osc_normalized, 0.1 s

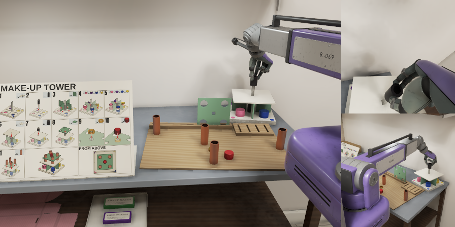R 783 -4 182, 14 9 -99, 58 -81 1, 22, tips 14 31 121, 23 69 122, 6 68 122, -8 28 64, -17 31 56. Base. Camera -376 524 538, 91 -13 -39, -14 -99 -1

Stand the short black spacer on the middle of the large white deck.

[-0.002, 0.001, -0.024, 0.000, 0.000, 0.000, 0.83, 0.000, 0.000, 0.000, 0.000, 0.000, 0.000, 0.000, 0.000, 0.000, 0.000, 0.000, 0.000, 0.000, 0.000, 0.000, 0.000, 0.000, 0.000]
